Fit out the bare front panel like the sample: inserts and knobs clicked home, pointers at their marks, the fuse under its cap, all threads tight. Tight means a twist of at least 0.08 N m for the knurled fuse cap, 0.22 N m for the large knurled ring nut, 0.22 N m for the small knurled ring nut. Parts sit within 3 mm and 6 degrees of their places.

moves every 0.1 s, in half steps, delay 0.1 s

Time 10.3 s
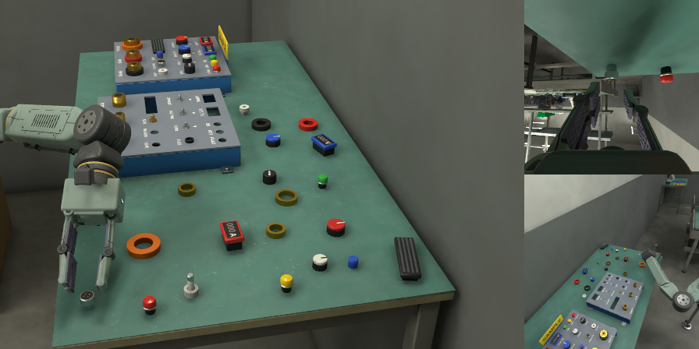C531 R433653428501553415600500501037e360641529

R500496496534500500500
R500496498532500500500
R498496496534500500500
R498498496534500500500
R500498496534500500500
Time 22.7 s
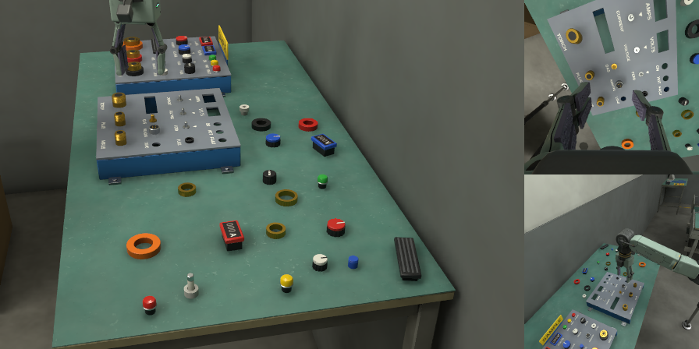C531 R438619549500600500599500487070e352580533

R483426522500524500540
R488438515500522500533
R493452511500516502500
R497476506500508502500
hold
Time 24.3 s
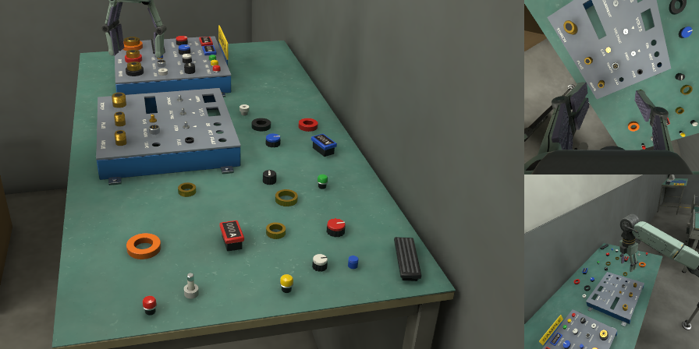C531 R441610533500600500597500477064e356575530

R532532401498490500464
R532532403498490500500
R532534401498488500500
R529532405500488500500
R530532401500490500500
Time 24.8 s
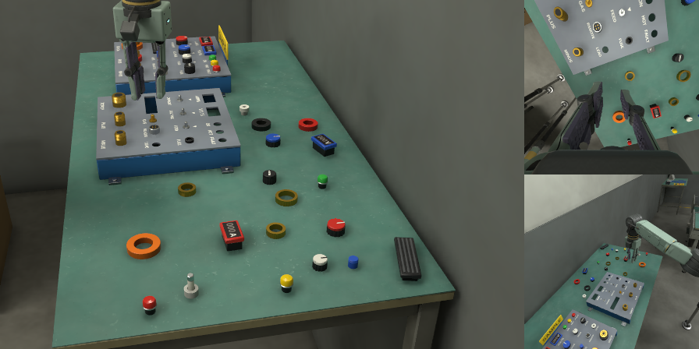C531 R449618509500600500599500486024e363576527

R530532401500490500500
R532534401498490498500
R532534403498490498500
R530536403498488500500
R530536403500488500500
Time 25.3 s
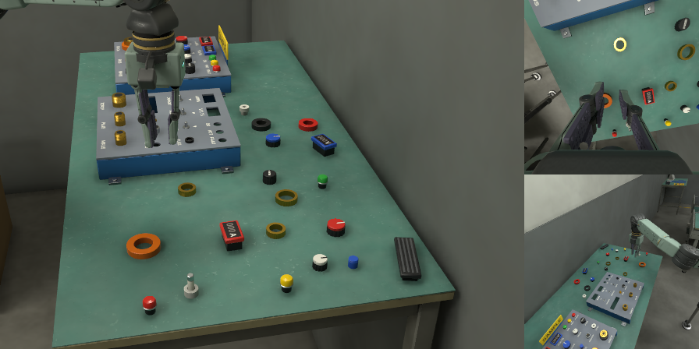C531 R457626483500600500600500496024e376578520

R530536403500490500500
R530538403500490500500
R531540405498488498500
R529540409498490498500
R527542411500490500500
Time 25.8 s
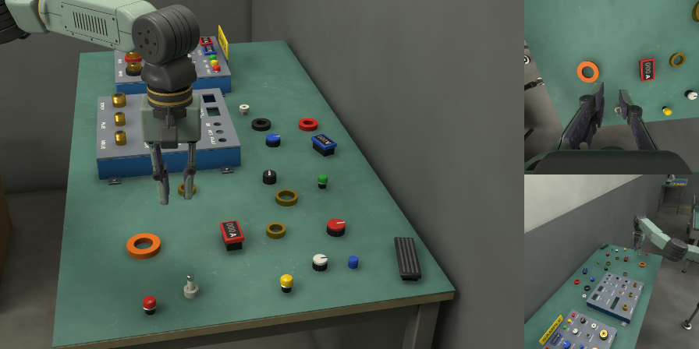C531 R466638454500600500600500508024e394582505

R526544414500490500500
R522544430500488498500
R516540450498490498500
R510532469498492498500
R506524485500492500500
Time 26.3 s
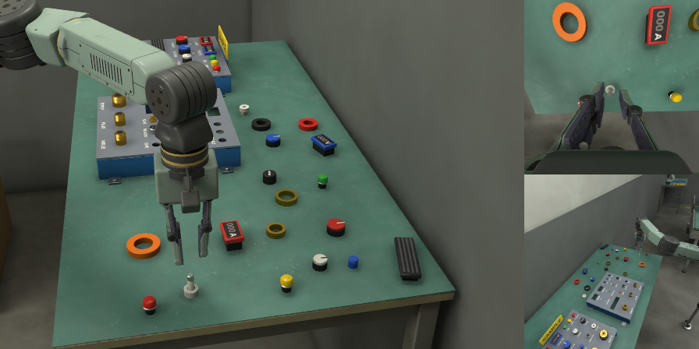C531 R471649435500600500599500517024e403587494

R501514494
R500504500
hold
hold
R498506498
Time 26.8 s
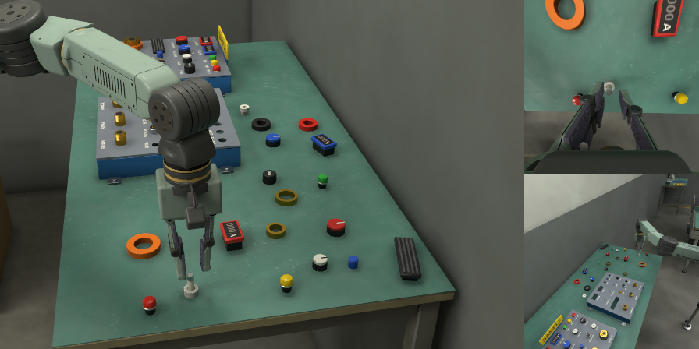C531 R472652434500600500598500520024e403588493

R496510498
R496514500
R498514500
R500514500
R500512500
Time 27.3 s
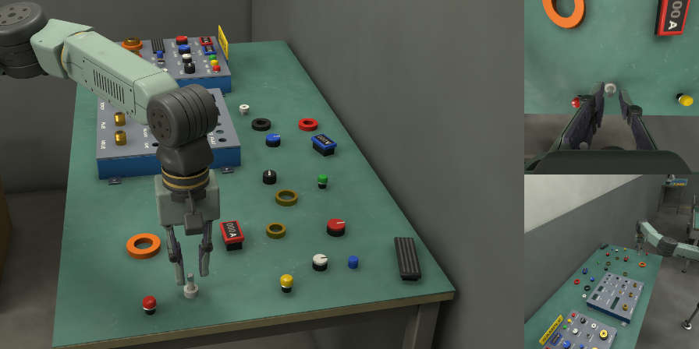C531 R471655434500600500598500520024e403590494

R500508500
hold
hold
R500500500500500500483
hold
hold
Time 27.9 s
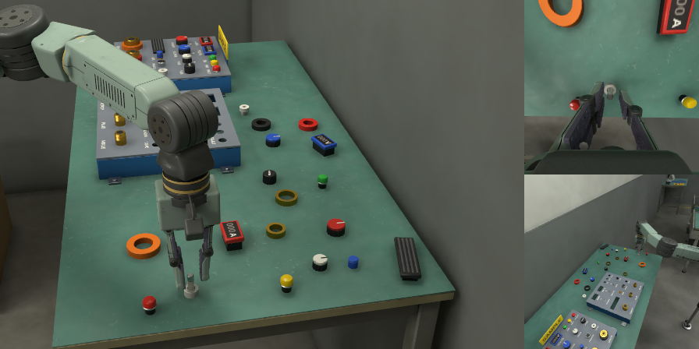C531 R471656434500600500598500520024e403590494

hold
hold
hold
hold
R500500500500500500497
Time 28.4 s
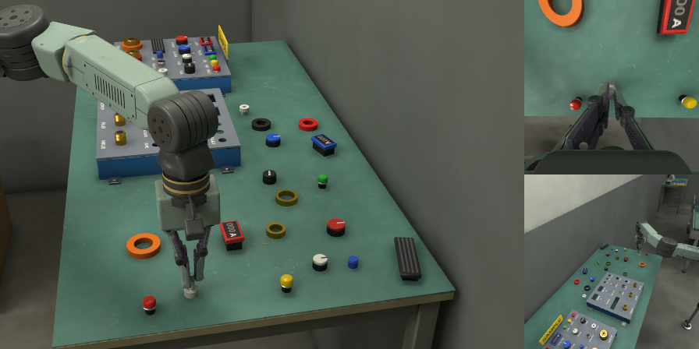C531 R471656434500600500598500520007e403590494

hold
hold
hold
hold
R500486500
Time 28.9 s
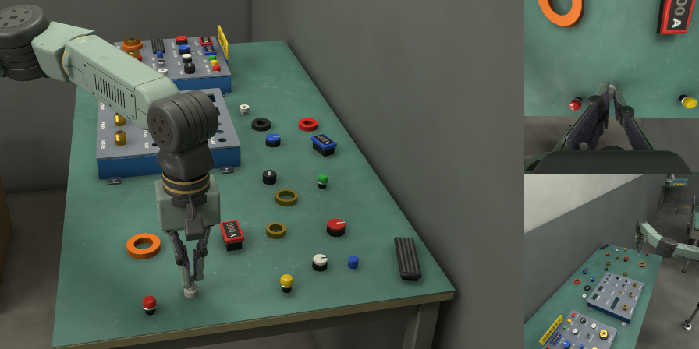C531 R471656434500600500598500520007e403590494

R500470504
R497454522
R497448544
R494452570
R491460592
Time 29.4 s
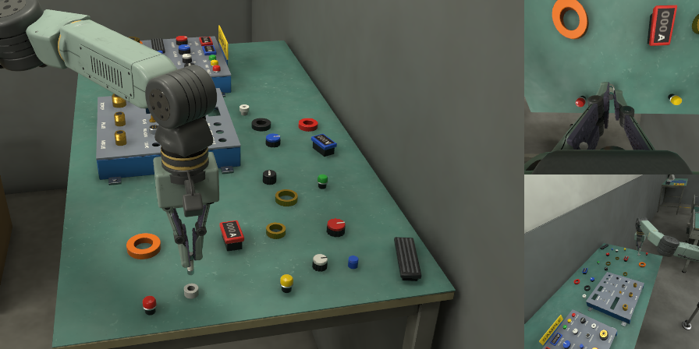C531 R471647439500600500598500520006e401586496

R492464604
R490470606
R491474608500500500500
R491476608
R491478608
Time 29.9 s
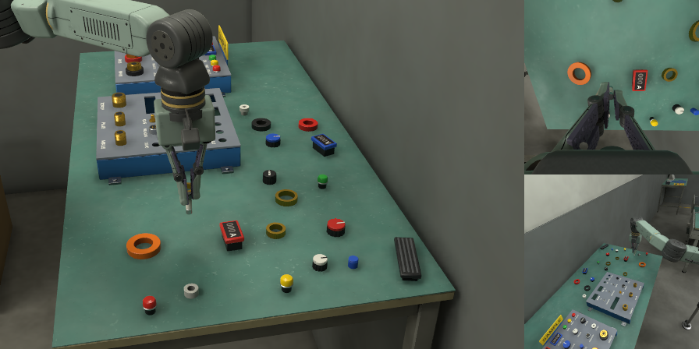C531 R468638465500600500598500520006e389582510

R490480606
R489484609
R491486610
R491490612
R491492608
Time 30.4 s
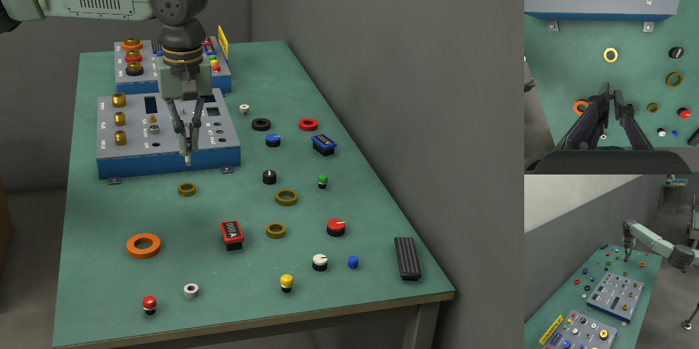C531 R466633495500600500598500520006e379582519

R489494611
R489498607
R492508604
R493516590
R495530560
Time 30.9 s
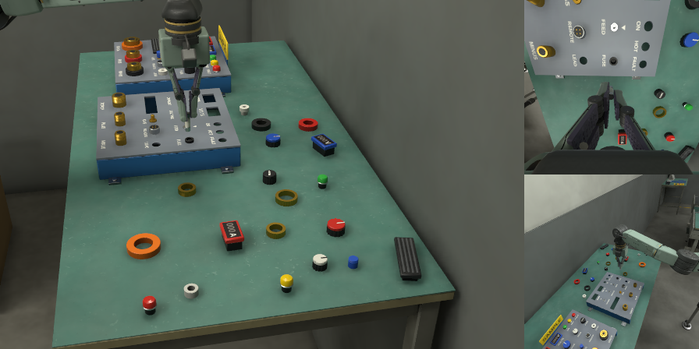C531 R463632524500600499598500520006e374584524

R496540532
R499536510
R502524502
R502510500
hold
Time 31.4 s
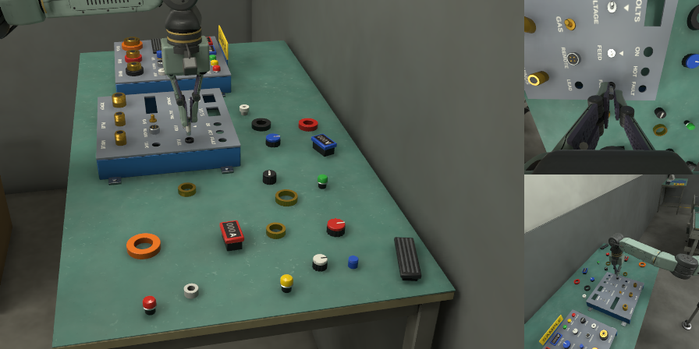C531 R463641532500600500598500520006e373588526

hold
R498502498
R498506496
R500508496
R500510498
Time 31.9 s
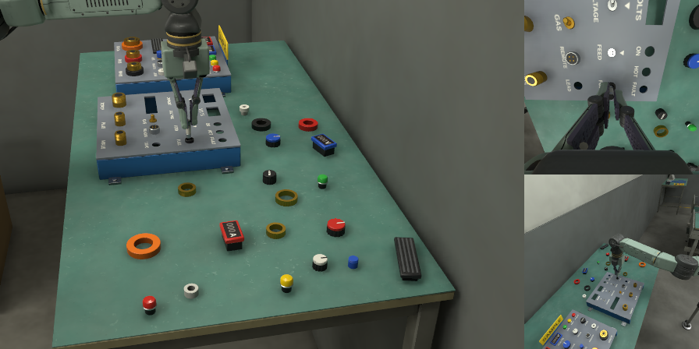C531 R462641532500600500598500520006e373589526

R500514500
R500520500
R500522500
R500520500
R500520500
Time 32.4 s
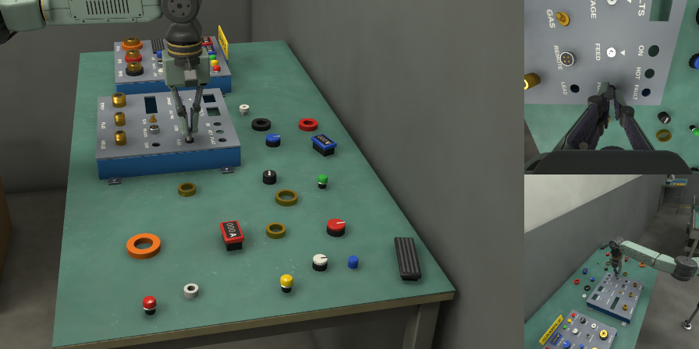C531 R463646532500600500598500520006e372590527

R500520500
R500514500
R500508500
hold
hold
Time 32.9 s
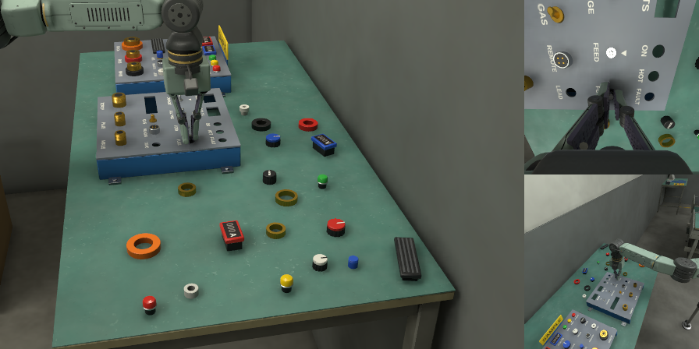C531 R463649532500600500598500520006e372592527

R500502500500500500513
hold
hold
hold
hold
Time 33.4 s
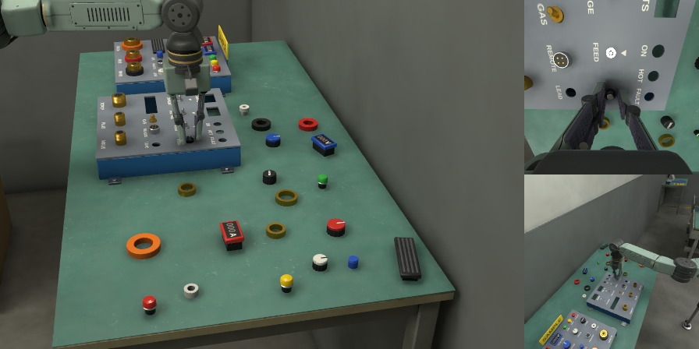C531 R463650532500600500598500520020e372592527

hold
hold
hold
hold
R500484500
R500468498
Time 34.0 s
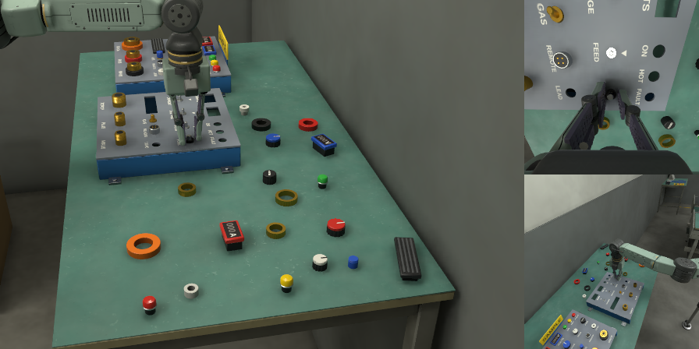C531 R463650532500600500598500520020e372593527

R497452488
R495446473500500500540
R490460444500500500540
R486482418500500500540
R483502405500500500540
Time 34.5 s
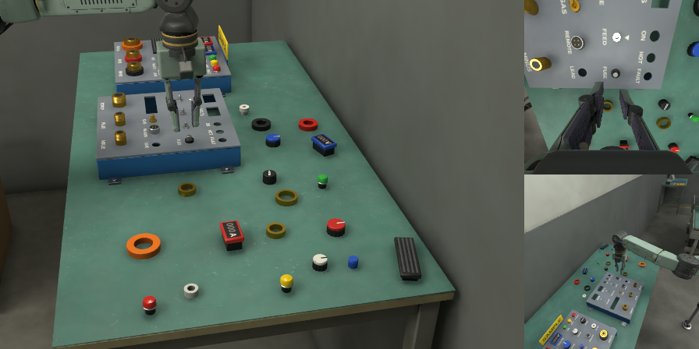C531 R461639523500600500598500520029e371587526

R481510401498500500537
R483514403
R483516405e507488493
R483520403e511490491
R483522405e515496490
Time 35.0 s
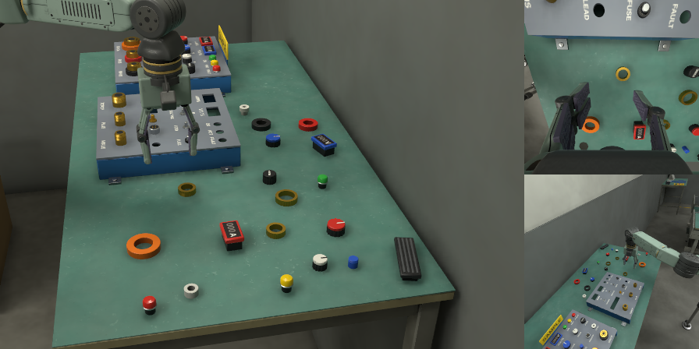C531 R456642497501600500598499520070e370584526

R483526407e520502488
R483528405e524506487
R483530407
R484536412
R486536428
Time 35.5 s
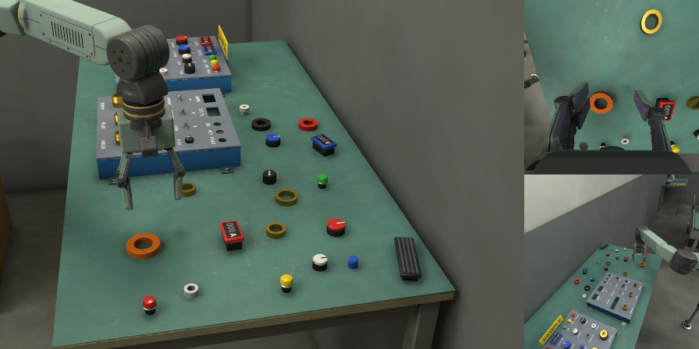C531 R451650470501600500598499520070e377585522

R490532444
R494528465
R496524481
R499514494
R500504498
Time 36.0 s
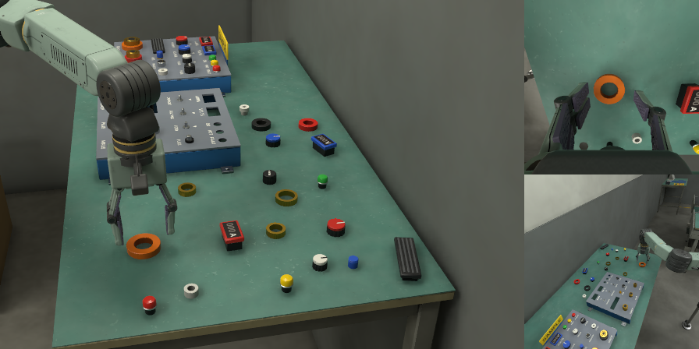C531 R449657461500600500598500520070e381587520

hold
hold
R498508500
R496516500
R496520502
R498520502
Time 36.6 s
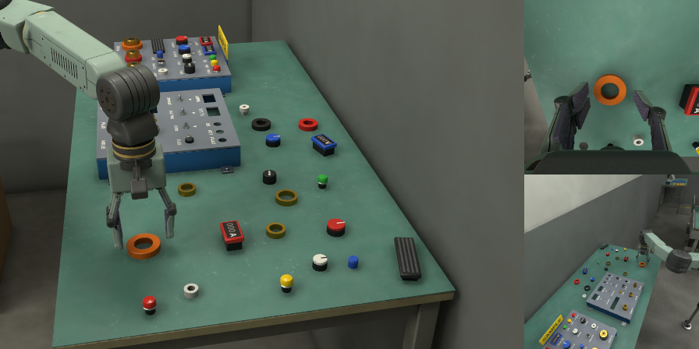C531 R449659461501600499598500520070e381588520

R500518500
R500514498
hold
R500502500
R500500500500500500480
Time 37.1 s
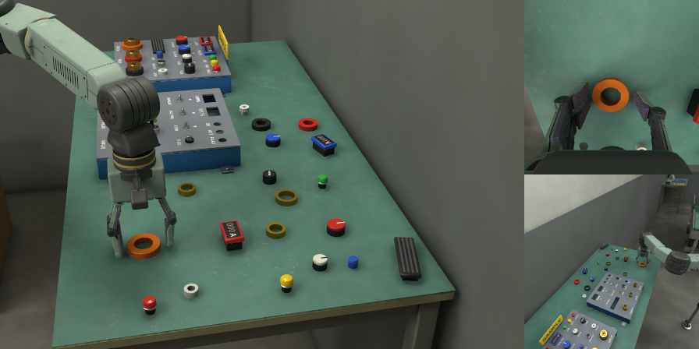C531 R449663461500600499598500520070e381590520

hold
hold
hold
hold
R500500500500500500493
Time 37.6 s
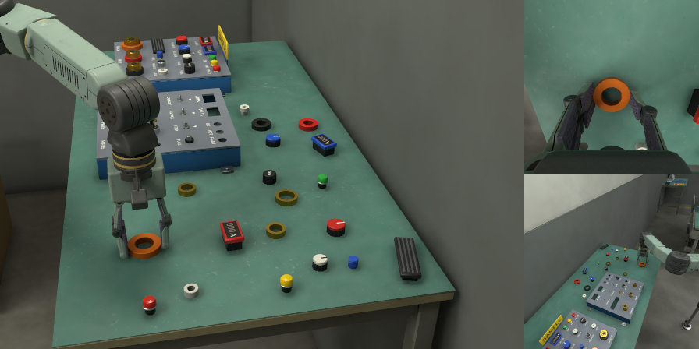C531 R449663461500600499598500520054e381590520

hold
hold
R500486502
R499470508
R493454525
